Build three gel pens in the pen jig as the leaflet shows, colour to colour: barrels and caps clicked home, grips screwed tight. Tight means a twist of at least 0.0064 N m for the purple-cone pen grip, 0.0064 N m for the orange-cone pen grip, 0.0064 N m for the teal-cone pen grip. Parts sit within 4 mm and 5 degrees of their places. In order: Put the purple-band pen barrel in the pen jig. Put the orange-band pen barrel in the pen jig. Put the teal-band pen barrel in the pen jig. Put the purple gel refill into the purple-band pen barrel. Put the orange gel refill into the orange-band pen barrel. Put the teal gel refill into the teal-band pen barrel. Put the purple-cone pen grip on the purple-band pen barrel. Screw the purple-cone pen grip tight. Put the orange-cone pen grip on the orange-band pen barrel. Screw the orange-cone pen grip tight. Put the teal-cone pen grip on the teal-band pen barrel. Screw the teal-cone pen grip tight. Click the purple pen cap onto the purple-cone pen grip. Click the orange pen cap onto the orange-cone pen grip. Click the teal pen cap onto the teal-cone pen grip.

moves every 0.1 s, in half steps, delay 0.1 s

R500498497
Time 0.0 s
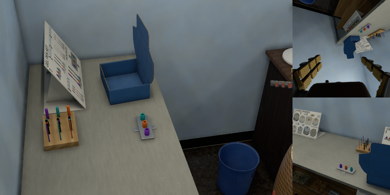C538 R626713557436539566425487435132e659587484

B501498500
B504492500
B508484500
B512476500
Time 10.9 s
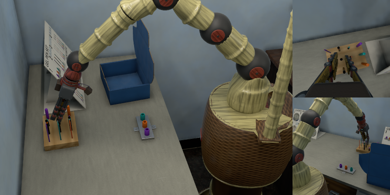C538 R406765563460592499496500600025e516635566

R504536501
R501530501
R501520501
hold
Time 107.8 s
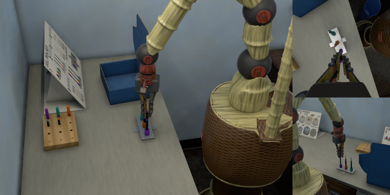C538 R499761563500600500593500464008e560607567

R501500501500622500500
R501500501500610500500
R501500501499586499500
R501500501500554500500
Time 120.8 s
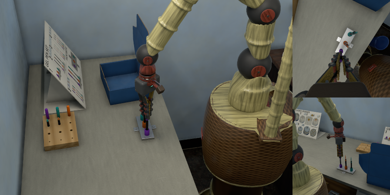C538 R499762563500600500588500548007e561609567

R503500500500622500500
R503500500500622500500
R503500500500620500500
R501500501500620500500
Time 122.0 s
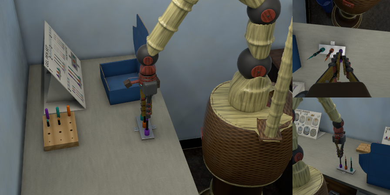C538 R499762563500600500533500405007e561609567

R501498501500500500517
R501500501
R501504501
hold
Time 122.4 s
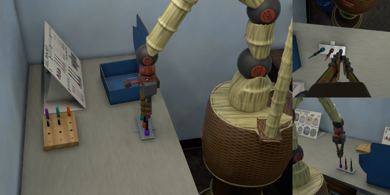C538 R498762563500600500532500405008e560609567

hold
hold
hold
hold
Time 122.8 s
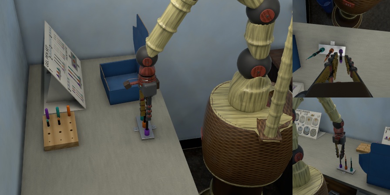C538 R498763563500600500533500405024e560610567

hold
R503492503500454500500
R503488503499410501500
R503490503499388501500
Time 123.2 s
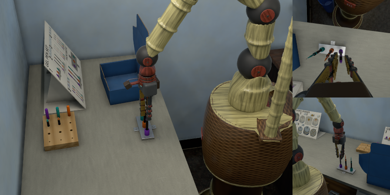C538 R498763563500600500552500414024e561609567

R506496503500388500500
R503498503500386500500
R501498501500394500483
R503496503500432500500
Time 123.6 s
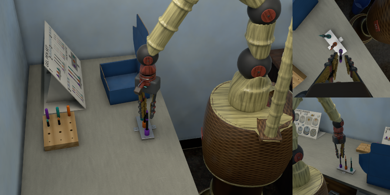C538 R499762563500600500598500478024e561609567

R503496503500474500500
hold
hold
hold
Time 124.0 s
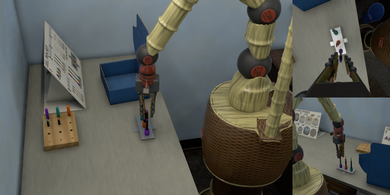C538 R499762563500600500600500498015e561609567

hold
hold
R503498500500508500500
R503498500500544500500
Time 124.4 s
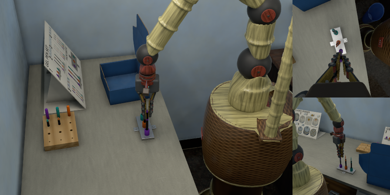C538 R499762563500600500600500498007e561609567

R503500500500586500500
R501500501500608500500
R501500501500614500500
R501500501500614500500
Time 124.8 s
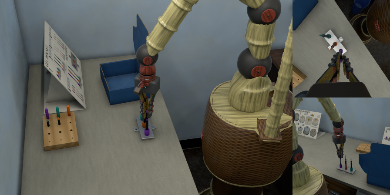C538 R499762563500600500581500442007e561609567

R501500501500606500500
R501500501500568500500
R504500501500528500500
R504500501
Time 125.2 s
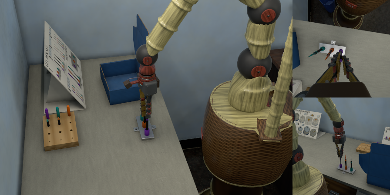C538 R498762563500600500533500406008e561609567

hold
R501500501500498500516
R501502501
R504506501
R504506501
hold
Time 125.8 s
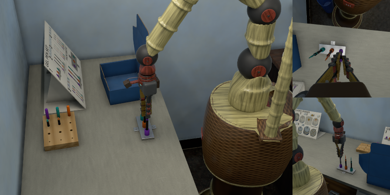C538 R498762563500600500533500405008e561609567

hold
hold
hold
R501496501499500501500
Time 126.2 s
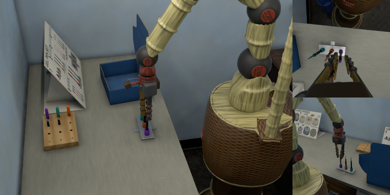C538 R499763563500600500533500406024e560610567

hold
hold
hold
hold
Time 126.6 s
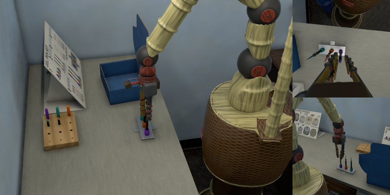C538 R499763563500600500533500405024e560610567

R501478501
R503460503
R503440503
R500434503500498500500
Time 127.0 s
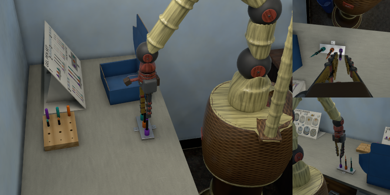C538 R499757563499600500533500405024e566607567

R487428504500488500500
R472430505500476500500
R452428508500460503500
R436426509501448507500
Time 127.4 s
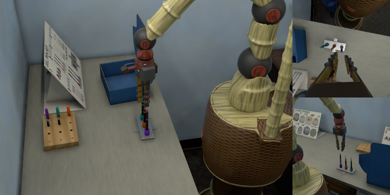C538 R493742564498600500548500412024e572603568

R428428511501440510500
R426436510504438513500
R426446510505440517500
R428454509507440519500
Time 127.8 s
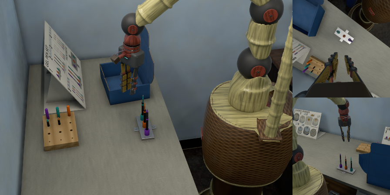C538 R477729565490599500580508441024e572602568

R429466510510440519500
R429476510511440517500
R428488511512440516500
R426496513514440517500
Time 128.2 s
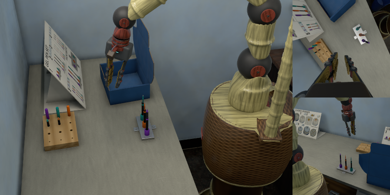C538 R462724566478598500596521481024e567603568

R429508513515440513500
R429516513517440509500
R428528514517440503500
R428536514517440497500
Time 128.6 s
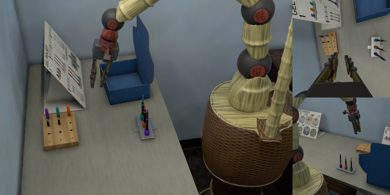C538 R446727568473596500593527526024e555608569

R429544513516440493500
R430548512514440489500
R433552514512440486500
R433556514510440485500
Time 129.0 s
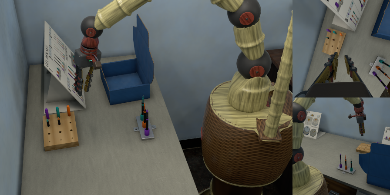C538 R430738570481598500574515565024e536619570

R435560516509440483500
R433564514507440485500
R433568514506440486500
R433570514504440487500
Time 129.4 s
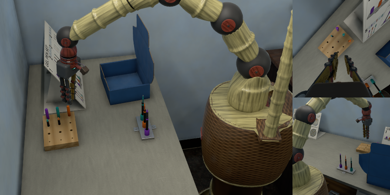C538 R416752573494600500541503591024e516638571

R440568513502444490500
R447562512500452494500
R464546509500466500500
R480528505500478503500
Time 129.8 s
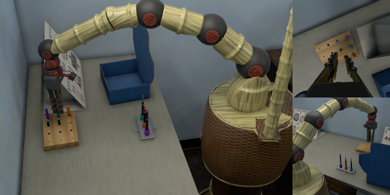C538 R404765575500600500507500600024e503657572

R494510503
hold
hold
R501510501
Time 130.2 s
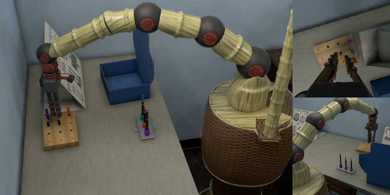C538 R403767575499600500503500600024e502659572

R500524500
R501534501
R503534500
R506536500
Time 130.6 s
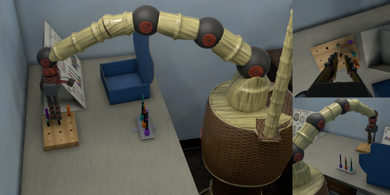C538 R402774575499600500503500600024e500663572

R504536501
R503530503
R504524501
hold
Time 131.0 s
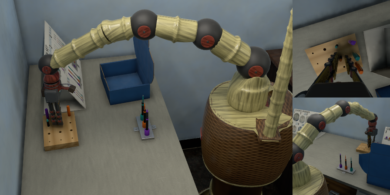C538 R403781575499600500503500600024e499667572

R503500500
hold
R503496503499498501476
hold
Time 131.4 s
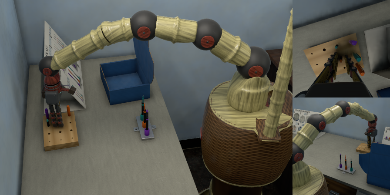C538 R403782575499600500503500600024e499667572

R503496503500500500500
hold
hold
hold
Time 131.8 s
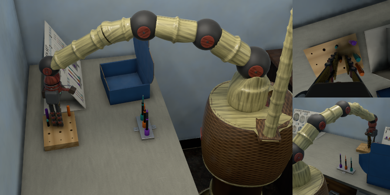C538 R402782575499600500503500600017e499667572

hold
hold
hold
hold
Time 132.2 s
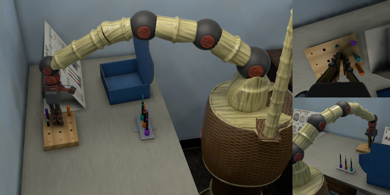C538 R402782575499600500503500600007e499667572

hold
hold
hold
hold
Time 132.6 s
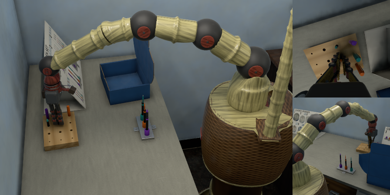C538 R402782575499600500503500600006e499667572

hold
R503494500
hold
R504496501
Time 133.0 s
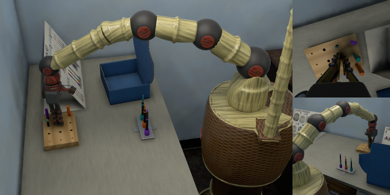C538 R403781575499600500503500600006e499667572

hold
R504494501
R503484500
R506470500500498500500
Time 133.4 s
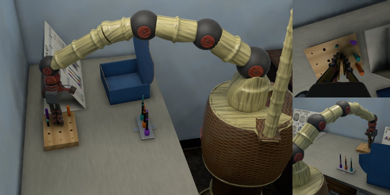C538 R403781575499600500503500600006e499666572

R517458503500488500500
R531448503500476503500
R548432504500460506500
R564420505501448507500
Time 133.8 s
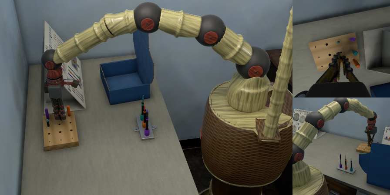C538 R408771575497600500486500599006e505654572

R572414506504440510500
R573418504507438513500
R573420504510438516500
R572422506510438516500
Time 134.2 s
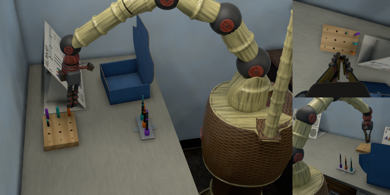C538 R423754576486599501446492584006e523631572

R572424506512438516500
R573426504514440514500
R575428503515440510500
R575430503515438507500
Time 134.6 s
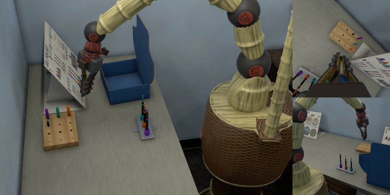C538 R438739577474597501417477551006e544615572

R578436503517438503500
R579442501518438499500
R578450500517438492500
R576460499516438488500
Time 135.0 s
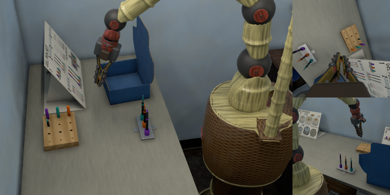C538 R454727577472596502404472507006e562606571

R576472499513438485500
R578484497512438480500
R578498497510438479500
R578508497507438479500
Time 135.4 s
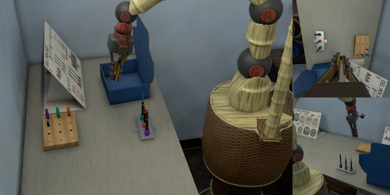C538 R470724577483599501409484462006e572603571

R579520496505438479500
R579530496505438482500
R581544497503438483500
R579550499502438487500
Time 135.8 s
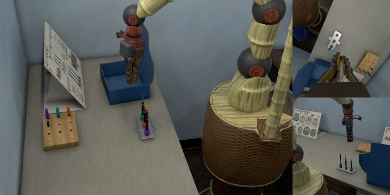C538 R486731576495600500434497425006e575602571

R569560500500446492500
R555564500500458497500
R531554501499476499500
R513538502
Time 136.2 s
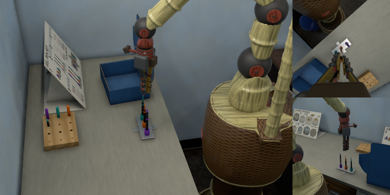C538 R497744576499600499460499409006e574604571

R504520501
hold
hold
hold
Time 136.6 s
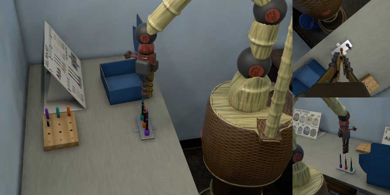C538 R497747576500600499460499408006e572604571

hold
R497500500
R496504499500500497500
R494506497
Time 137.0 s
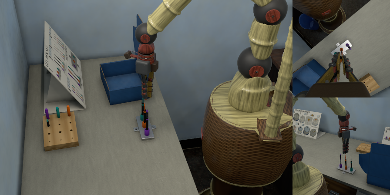C538 R497747575500600499460499408006e571605571

R494506497500500497500
R496506499
R500506500
R503506503
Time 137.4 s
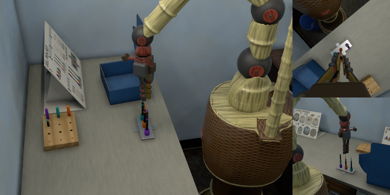C538 R496749575502600500460500408006e568606571

R504506501
R504504501
hold
hold
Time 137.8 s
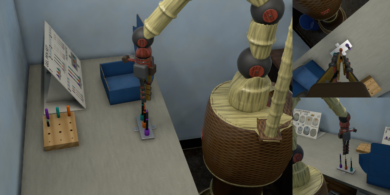C538 R496751575502600499460500408006e567606571

R503510503
R503522503
R503528503
R503524503
R503522503
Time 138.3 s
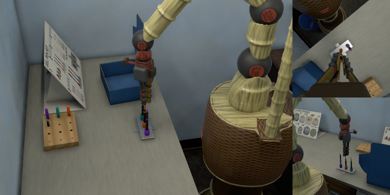C538 R496755575502600499460500408006e564608572

R503522503
R503518503
R501514501500504500500
R501508501500524503500
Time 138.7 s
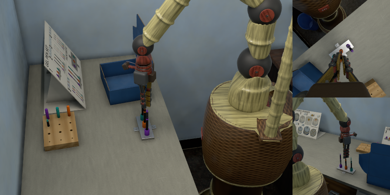C538 R496760575502600499460500409006e560610572

R503502503501550504500
R503498503503582503500
R503496503501606501500
R500496503500616500500
